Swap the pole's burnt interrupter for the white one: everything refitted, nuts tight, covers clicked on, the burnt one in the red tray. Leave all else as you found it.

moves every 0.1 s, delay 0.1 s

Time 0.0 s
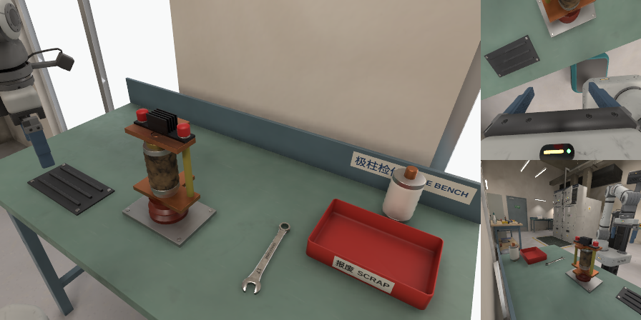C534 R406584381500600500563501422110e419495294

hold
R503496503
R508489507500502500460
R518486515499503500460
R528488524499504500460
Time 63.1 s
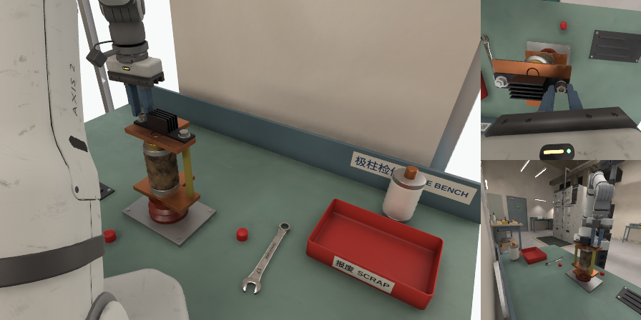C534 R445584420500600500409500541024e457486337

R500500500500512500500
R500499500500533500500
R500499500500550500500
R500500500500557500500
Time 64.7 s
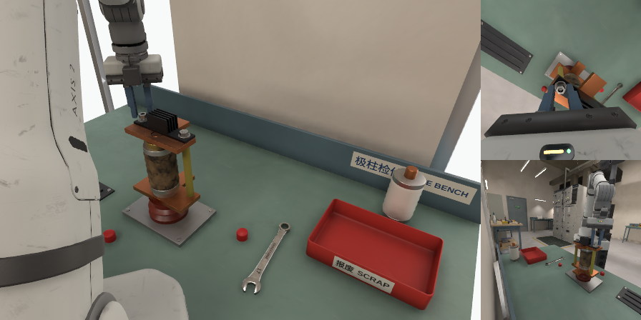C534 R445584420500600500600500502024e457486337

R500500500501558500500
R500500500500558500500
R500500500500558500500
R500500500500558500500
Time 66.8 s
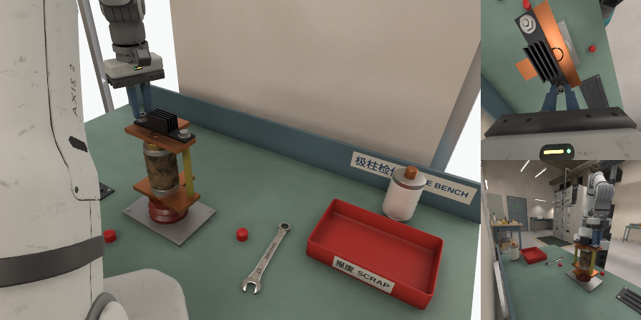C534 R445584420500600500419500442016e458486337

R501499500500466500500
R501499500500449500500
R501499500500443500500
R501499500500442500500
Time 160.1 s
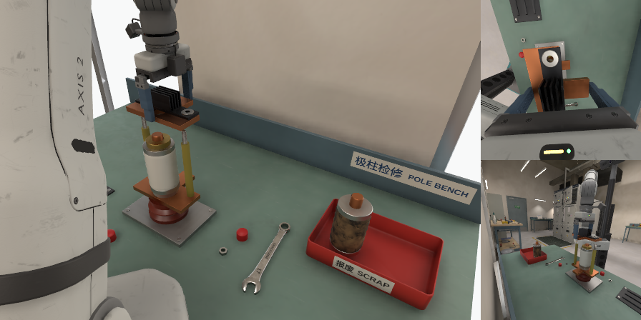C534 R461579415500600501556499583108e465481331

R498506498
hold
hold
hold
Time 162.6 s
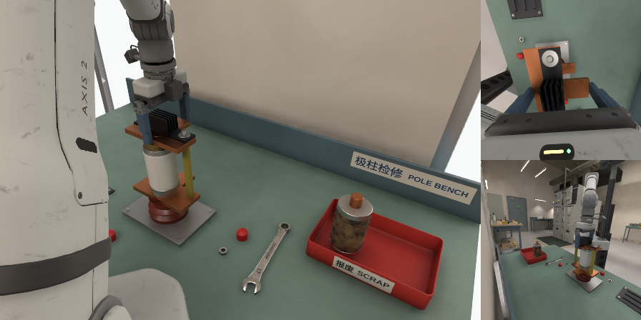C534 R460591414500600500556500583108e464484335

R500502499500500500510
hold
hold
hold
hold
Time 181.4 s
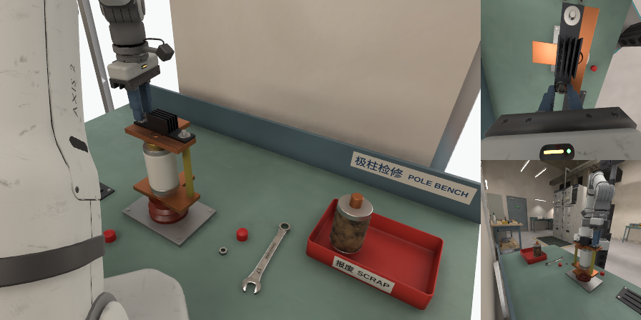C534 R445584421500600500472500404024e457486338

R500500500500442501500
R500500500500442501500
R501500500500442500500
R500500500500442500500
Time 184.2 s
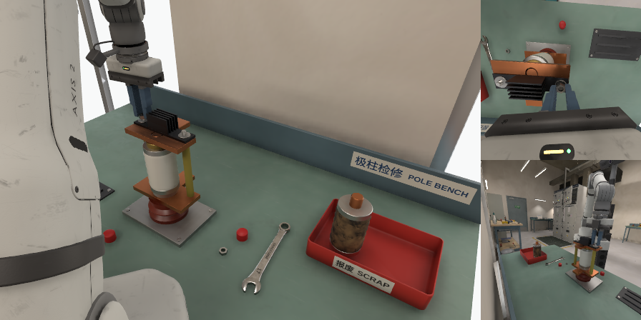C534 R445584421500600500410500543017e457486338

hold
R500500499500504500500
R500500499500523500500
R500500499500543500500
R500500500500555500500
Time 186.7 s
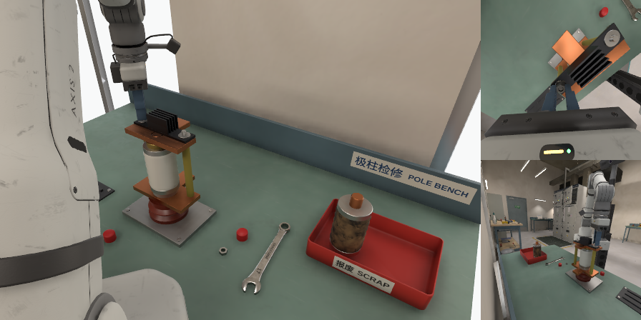C534 R445585420499600500516500401016e457486338

R503500501500558499500
R503500501500558499500
R503500500500555499500
R503500500500536499500
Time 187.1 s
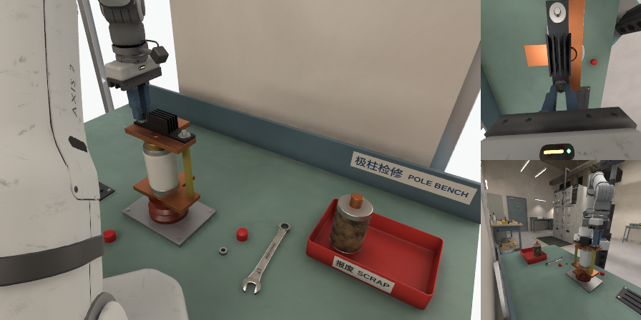C534 R445585421499600500440499420016e457486338

R503500500500515499500
hold
hold
R502500500500500499510
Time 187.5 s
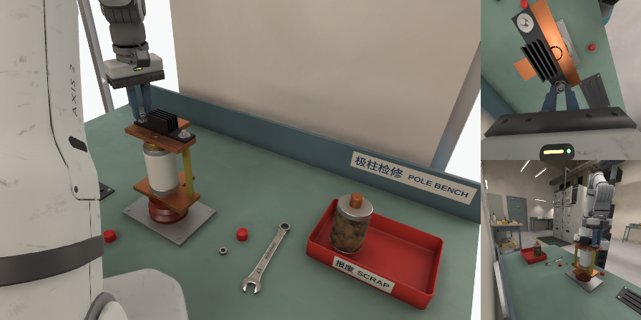C534 R445585421499600500417499444016e458486338

R502500500500500499508
R502500500500499499500
hold
R500500500500496500500
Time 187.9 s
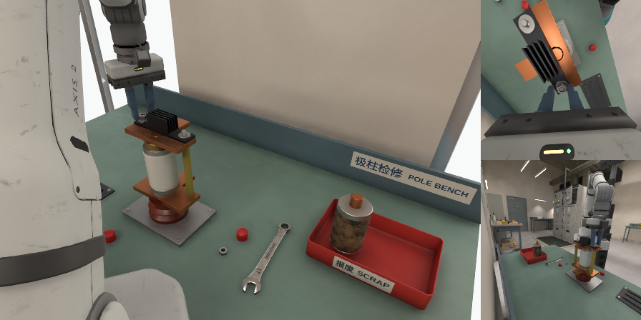C534 R445585421500600500417500444024e458486338

R500500500500478500500
R500500500500457500500
R500500499500444500500
R500500499500442500500
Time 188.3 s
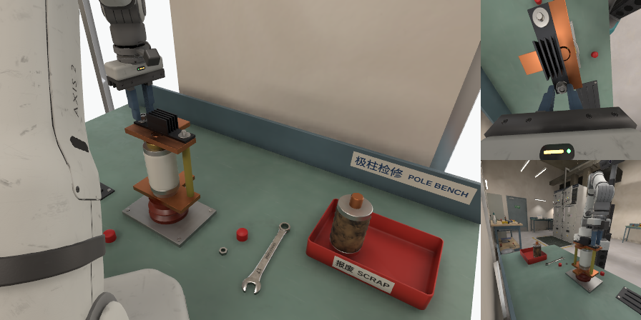C534 R445585421500600500437500423024e457487338

R500499500500442500500
R500499500499442500500
R500500500499442500500
R500500500499442501500
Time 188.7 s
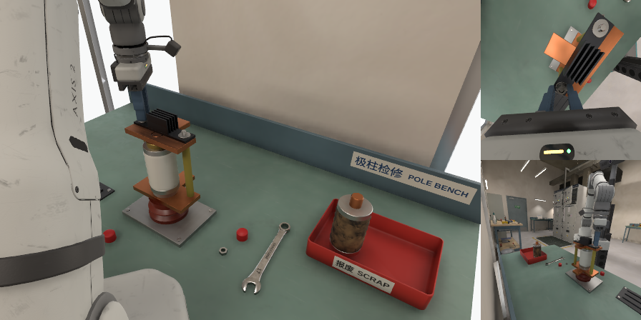C534 R445585421500600500512500401024e457486338

R500500500500442501500
R500500500500442500500
R500500500500442500500
R500500500500442500500
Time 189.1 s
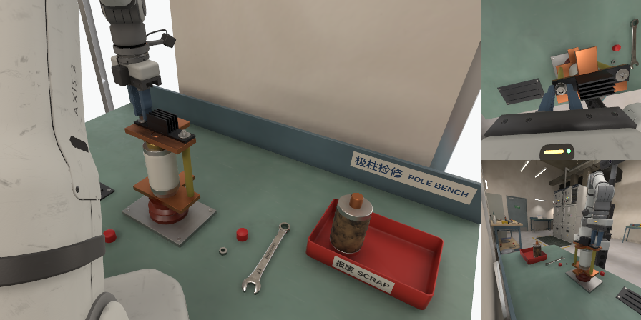C534 R445585421500600500580500440024e458486338

R500500500500442500500
R500500500500442500500
R500499500499442500500
R500500500499442500500
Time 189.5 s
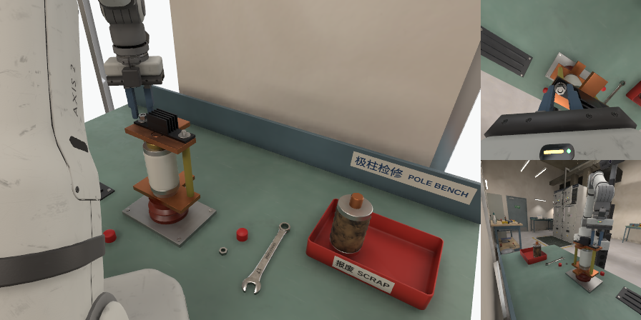C534 R445585421500600500599500516024e457486338

R500500500500442500500
R500500500500442501500
R500499500500442500500
R501500500500442500500
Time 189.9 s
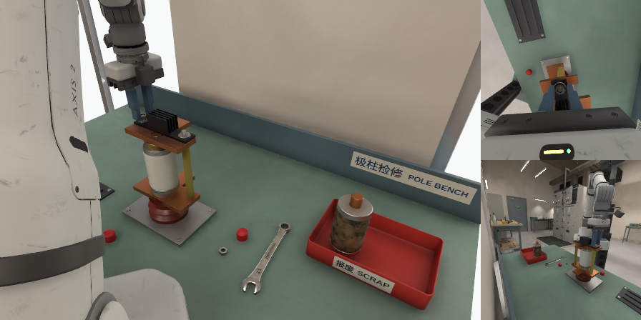C534 R445585421500600500557500582024e457486338

R500500499500442500500
R500500500499442500500
R500500500500442500500
R500500500500442500500
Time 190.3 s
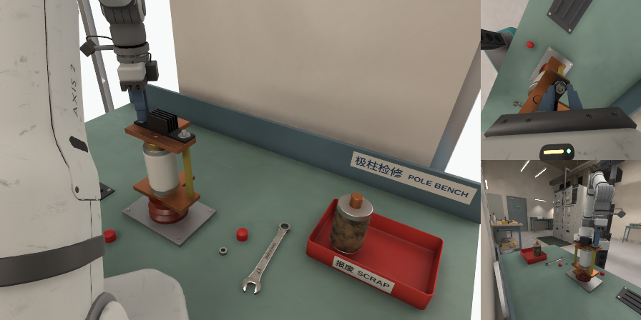C534 R445585421500600500480500598024e457486338

R500499499500442500500
R500499500500446500500
R500500500500465500500
R500500500500485500500
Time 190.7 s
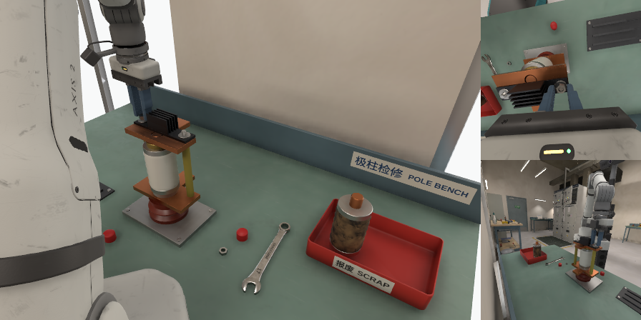C534 R445585421500600500416500555024e457486338

hold
R500500500500500500476
hold
hold
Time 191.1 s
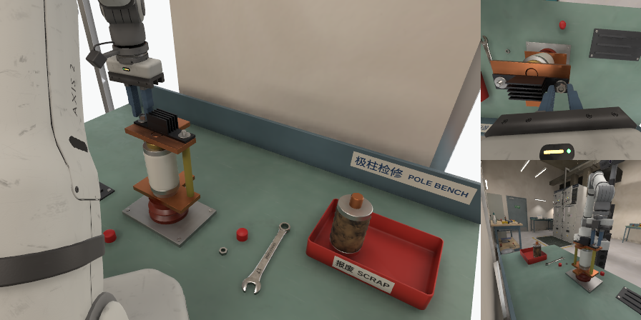C534 R445585421500600500410500543024e457486338

hold
R501500500500504500500
R501500500500522500500
R501500500500543500500
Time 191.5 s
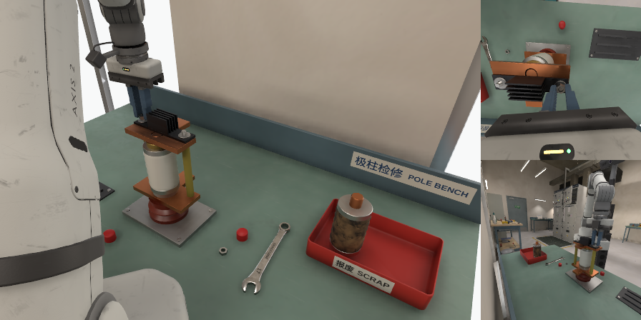C534 R445585421500600500411500545016e457486338

R501500500500555500500
R500500500500558500500
R500500500500558500500
R500500501500558500500
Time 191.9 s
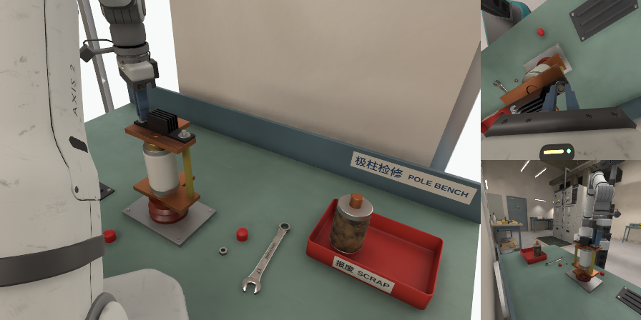C534 R445585421500600500458500591016e458486338

R500500501500558500500
R500500501500558499500
R500500502500558499500
R500500502501558499500
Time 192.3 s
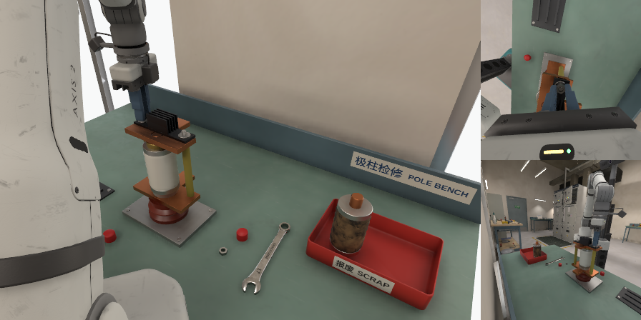C534 R445585420500600500536500593016e458486338

R500500502501558500500
R500500502501558500500
R501500502501558499500
R501500503501558499500
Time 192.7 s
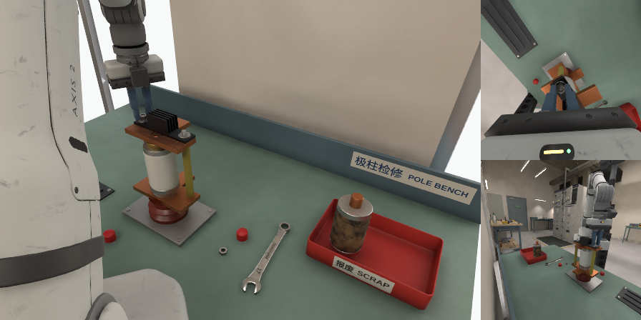C534 R445585420500600499592501539016e458486338

R501500503501558499500
R501500503501558499500
R502500503501558499500
R502500503501558499500
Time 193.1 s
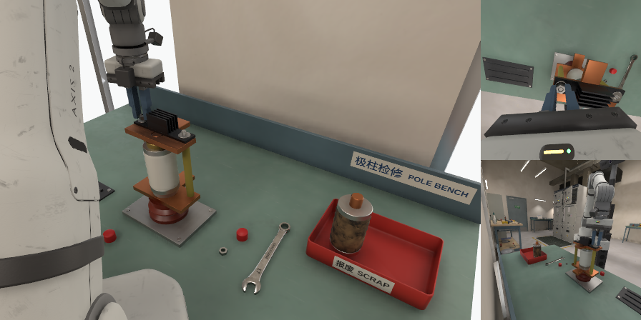C534 R445585420499600499592500460016e457487338

R502500502501558499500
R502500502501558499500
R503500502500558499500
R503500502500558499500
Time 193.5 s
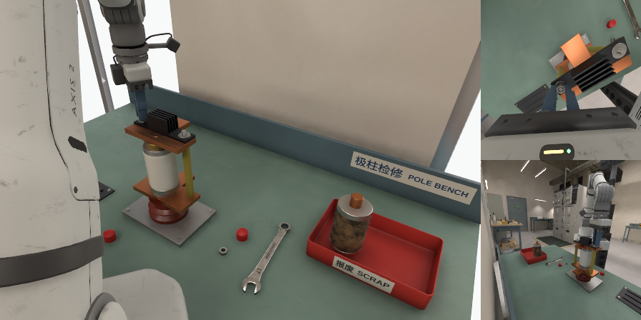C534 R445585420499600500535500406016e458486338

R503500501500558498500
R503500501500558498500
R503500501500558499500
R503500501500555499500
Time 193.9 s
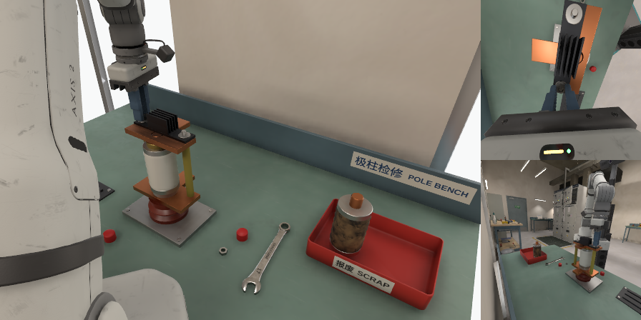C534 R445585421500600500457500410016e457487338

R502500500500536499500
R502500500500515499500
hold
hold
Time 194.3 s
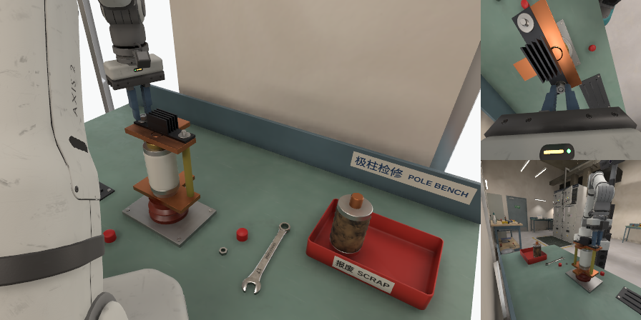C534 R445585421499600500417499444016e457487338

R502500500500499499510
R502500500500499499508
hold
hold
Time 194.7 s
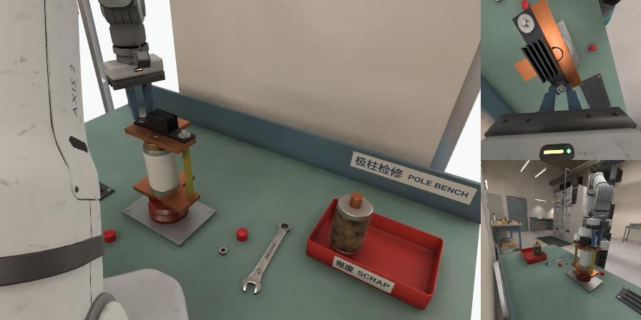C534 R445585421500600500417500444024e457487338

R500500500500496500500
R500499500500478500500
R500499500500457500500
R500500500500445500500
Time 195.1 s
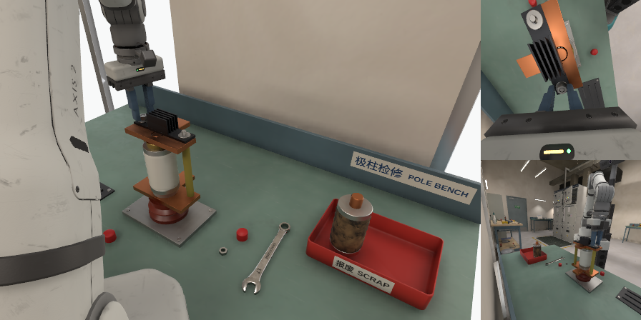C534 R446585421500600500430500429024e457487338

R500500500500442501500
R500500500500442501500
R500500500500442500500
R500500499500442500500
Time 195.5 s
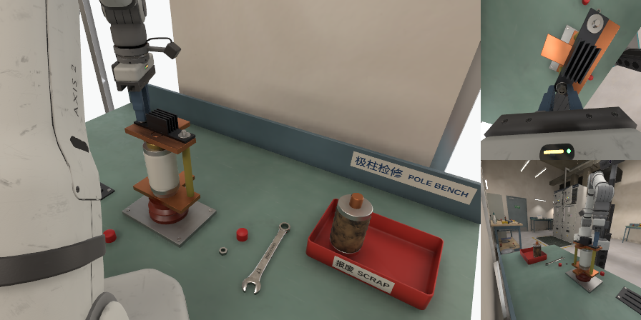C534 R446585421500600500502500400024e458486338

R500500500499442500500
R500499500499442500500
R500500500500442500500
R500500500500442500500
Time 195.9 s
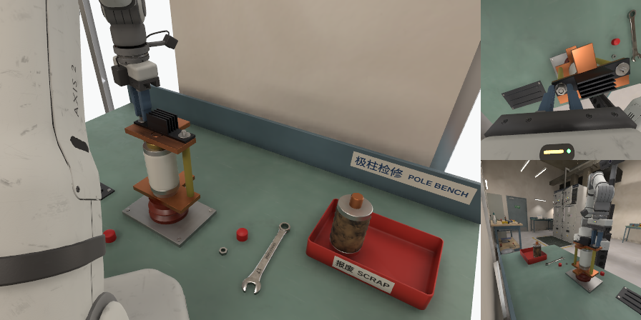C534 R445585421500600500573500432024e457487338

R500500500500442500500
R500500500499442500500
R500500500499442500500
R500499500500442500500
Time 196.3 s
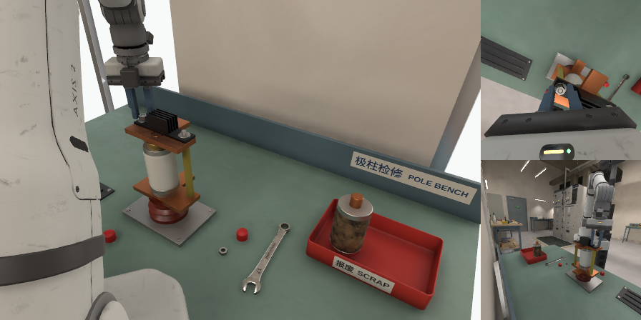C534 R445585421500600500600500506024e457487338

R500500500500442501500
R500500499500442501500
R500500500500442500500
R500499500500442500500
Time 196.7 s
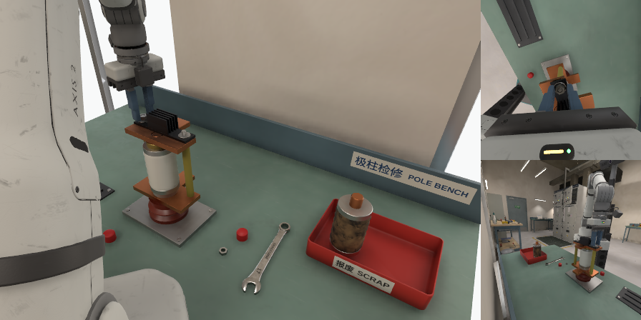C534 R445585421500600500565500576024e458487338

R500499500500442500500
R500500500500442500500
R500500500500442500500
R500500500500442500500
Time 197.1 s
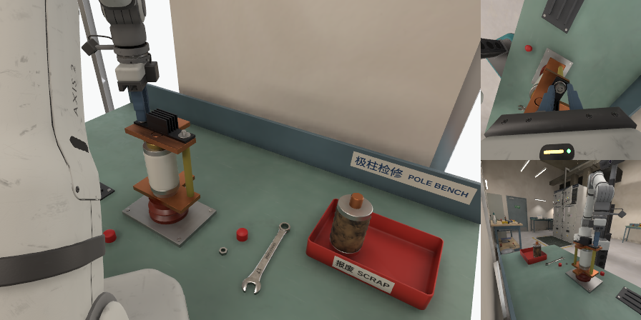C534 R445585421500600500490500599024e458486338

R500500500499442500500
R500500500499442500500
R500500500500446500500
R500500500500464500500
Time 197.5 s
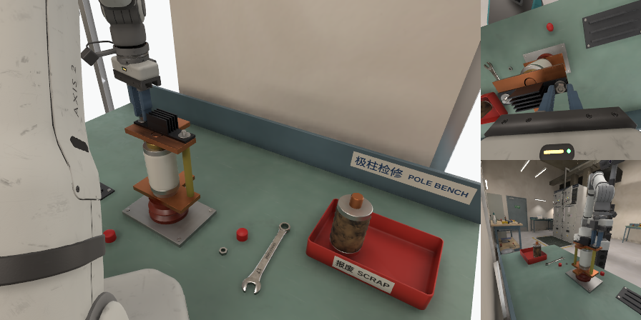C534 R445585421500600500421500562024e457487338

hold
R500500500
R500500500500500500476
hold
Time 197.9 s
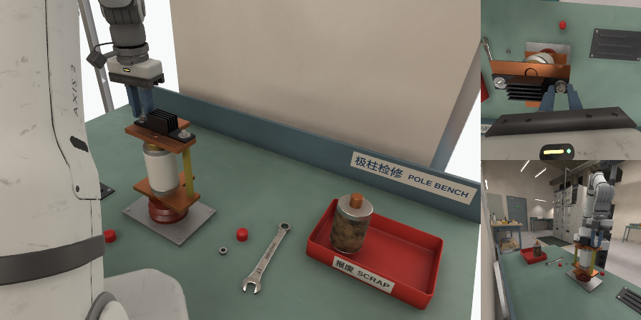C534 R445585421500600500410501543024e457487338

hold
hold
hold
hold
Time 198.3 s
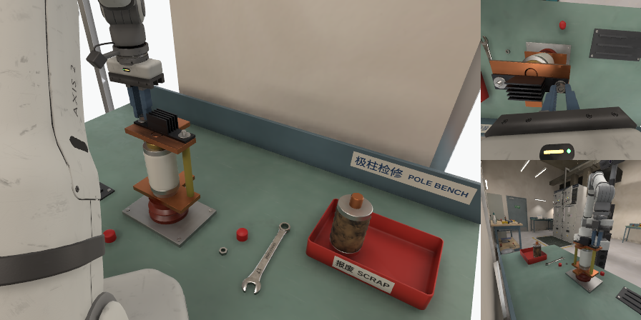C534 R445585421500600500410500543016e457487338

R500500499500504500500
R500500499500523500500
R500500499500543500500
R500500500501555500500
R500500500501557500500
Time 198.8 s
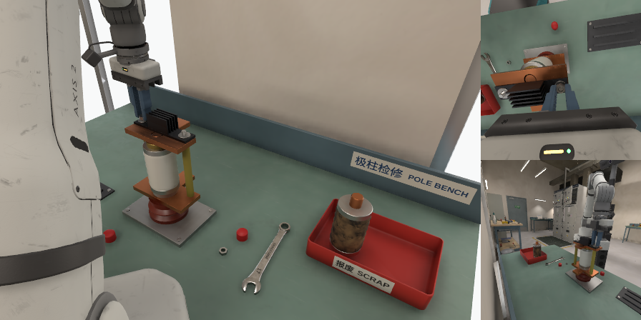C534 R445585421500600500426500567016e457487338

R500500500500558500500
R500500500500558500500
R499500501500558500500
R499500501500558499500
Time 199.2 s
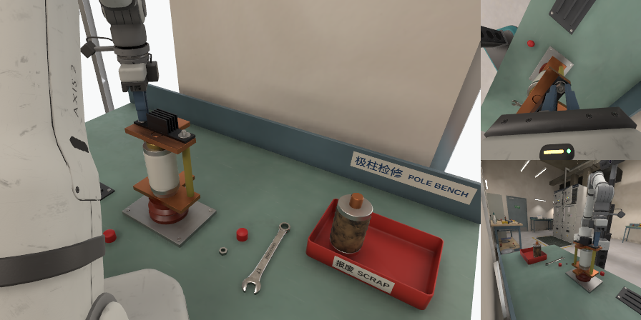C534 R446585420500600500497500600016e458487338

R499500502500558499500
R499500502501558500500
R500500502501558500500
R500500503501558500500
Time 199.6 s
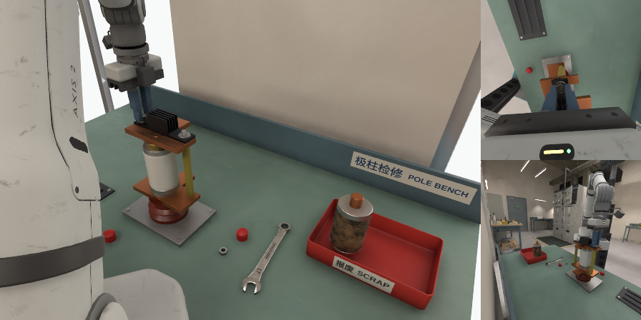C534 R445585420500600499570501572016e457487338

R500500503501558499500
R501500503501558499500
R501500503501558499500
R501500503501558499500
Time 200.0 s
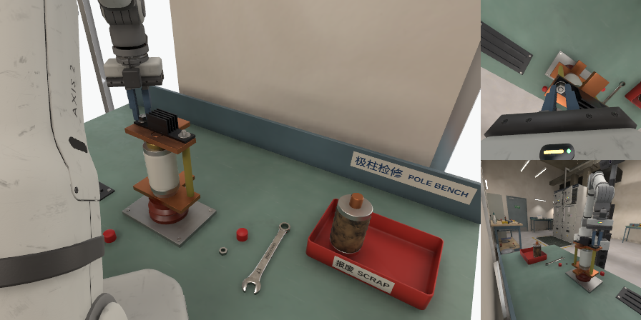C534 R445585420500600499600500500016e457487338

R502500503501558499500
R502500503501558499500
R503500503501559499500
R503500503501559498500
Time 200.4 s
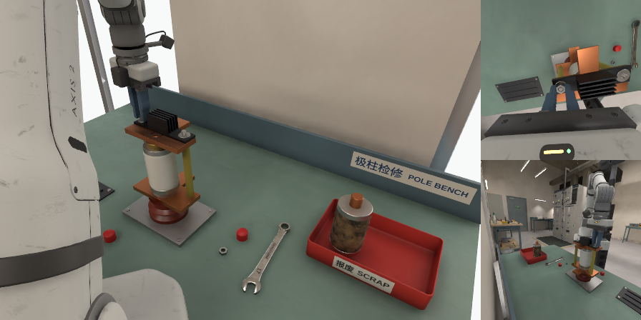C534 R445585420499600499569500428016e457487338

R503500502501558498500
R503500502501558499500
R503500502501558499500
R503500501500558499500
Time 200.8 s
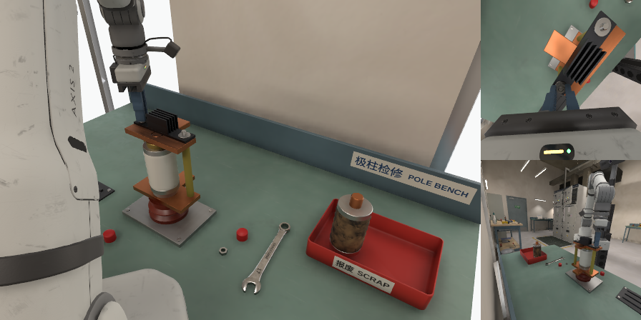C534 R445585420499600500495500400016e457487338

R503500501500558499500
R503500500500554499500
R503499500500536499500
hold
